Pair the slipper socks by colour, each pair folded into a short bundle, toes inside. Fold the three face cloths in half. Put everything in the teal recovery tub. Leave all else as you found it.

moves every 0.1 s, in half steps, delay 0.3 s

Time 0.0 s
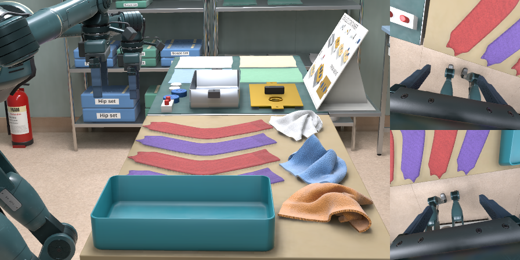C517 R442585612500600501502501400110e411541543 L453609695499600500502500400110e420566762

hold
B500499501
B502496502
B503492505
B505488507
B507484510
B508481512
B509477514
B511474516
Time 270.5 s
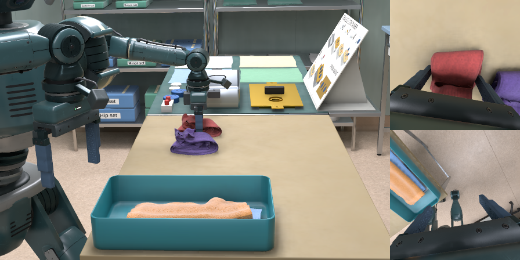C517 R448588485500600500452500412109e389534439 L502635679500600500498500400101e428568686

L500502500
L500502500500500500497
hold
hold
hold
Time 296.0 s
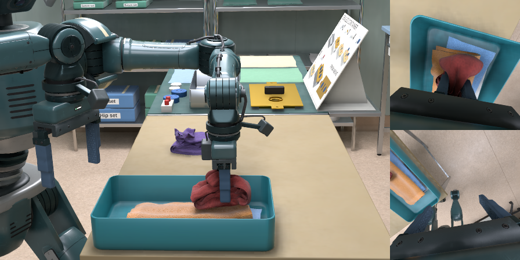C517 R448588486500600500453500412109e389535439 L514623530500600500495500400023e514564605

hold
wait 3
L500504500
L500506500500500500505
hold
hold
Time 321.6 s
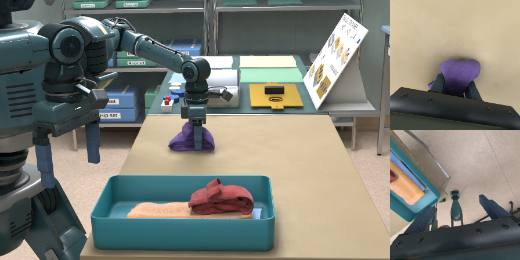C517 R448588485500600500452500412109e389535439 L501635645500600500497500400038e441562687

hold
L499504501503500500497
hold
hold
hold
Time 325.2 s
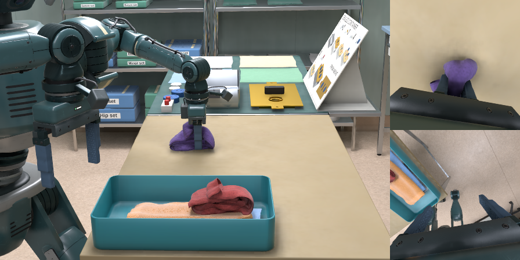C517 R448588486500600500452500412109e389535439 L501635645500600500497500400023e441562687

L499456496
L499458496e499504499
L499460493e501508499
L497460489
L497462483
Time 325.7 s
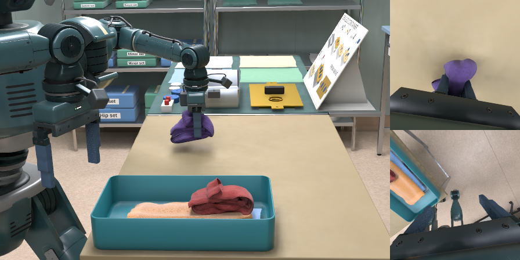C517 R448588486500600500452500412109e389535439 L501625644500600500497500400022e439561687

L496462479
L497464475
L496466470
L496472473
L497480480
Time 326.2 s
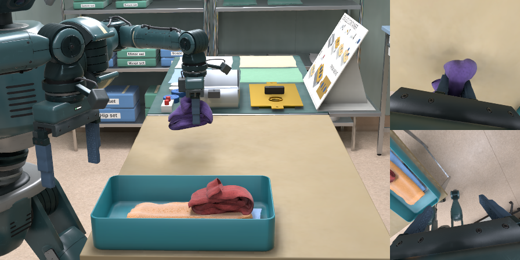C517 R448588486500600500452500412109e389535439 L500615640500600500497500400022e440562687

L499490490
hold
hold
hold
hold
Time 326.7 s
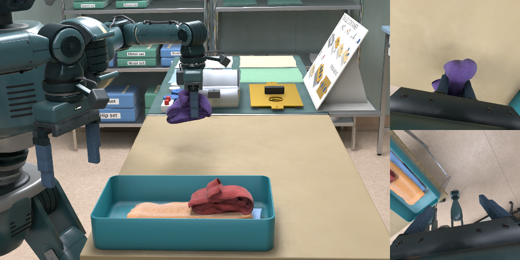C517 R448588486500600500453500412109e389535439 L499609635500600500497500400022e445562686

hold
L497500492
L496498482
L496498473e518506498
L493498468
L490496456
L488496449
L487496442500502500500
L487498439
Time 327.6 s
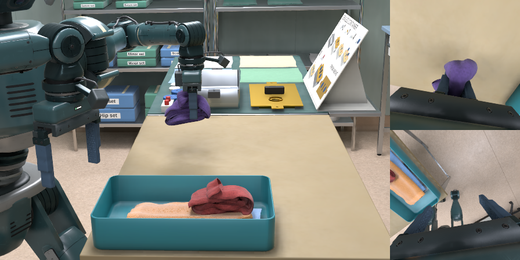C517 R448588486500600500453500412109e389535439 L498609630500600500497500400022e448562686

L487498436
L487496436
L487496436
L488498438
L488498438
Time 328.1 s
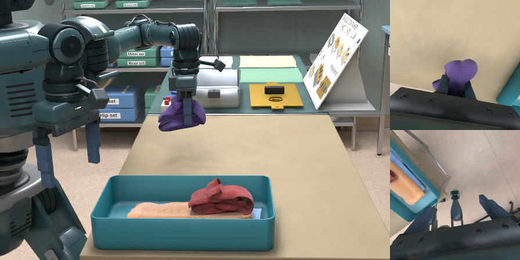C517 R448588486500600500452500412109e389535439 L495608614500600500497500400022e463560682

L488498438
L490498436500502500500
L490498436
L490498436
L488500438e555488439
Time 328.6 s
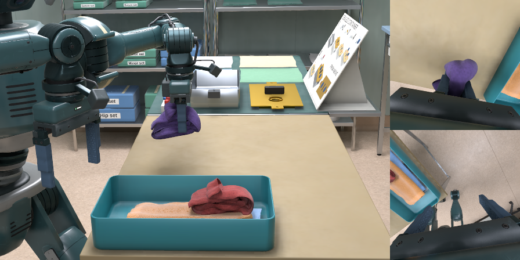C517 R448588486500600500453500412109e389535439 L491607597500600500497500400022e482559671

L488500438e552486436
L491498438
L491498438499502501500
L490500439
L488500438
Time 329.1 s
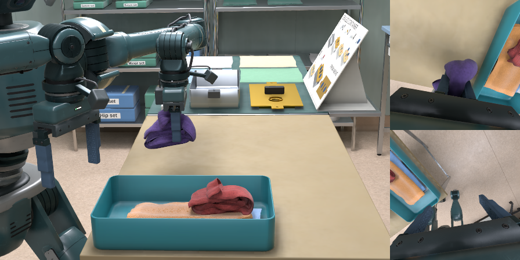C517 R448588486500600500452500412109e389535439 L488607580500600501496501400022e499557654

L490500436
L491500438
L491500438
L490500436
L490502434
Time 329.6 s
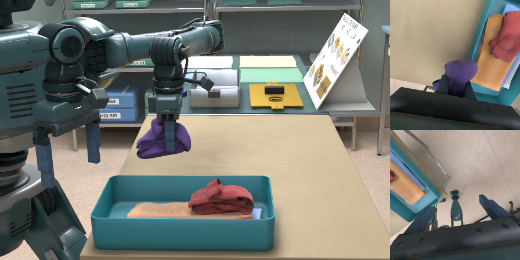C517 R448588486500600500452500412109e389535439 L486607564500600500495500400022e509556635

L491506429
L491510427
L491514432
L493518442
L494524458
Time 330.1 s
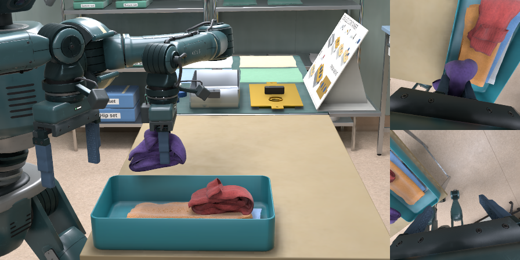C517 R448588486500600500452500412109e389535439 L483608546500600501495501400022e513556614

L498530473
L500540486e500514489
L500546492
L499548496
L500544497
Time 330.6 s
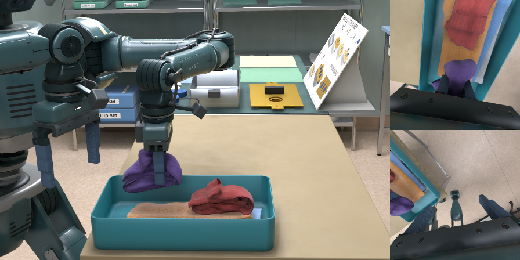C517 R448588486500600500453500412109e389535439 L482614532500600501495501400022e513559600

L501536499
L500526500
L499514501
hold
hold
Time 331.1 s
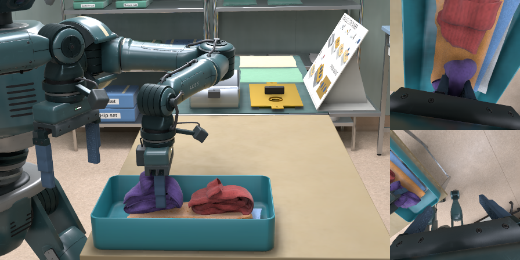C517 R448588486500600500453500412109e389535439 L482625531500600500495500400022e513565599

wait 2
L500504500
L500506500500502500504
hold
L500502500500500500500
hold
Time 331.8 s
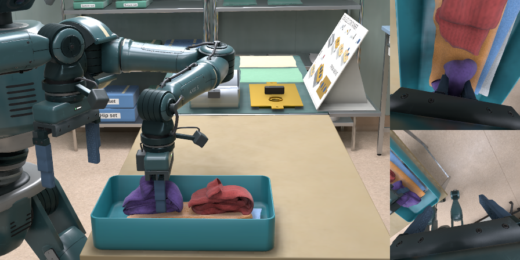C517 R448588486500600500452500412109e389535439 L482627531500600500495500400022e513566599

L500500500500500500511
hold
hold
hold
L500500500500500500512
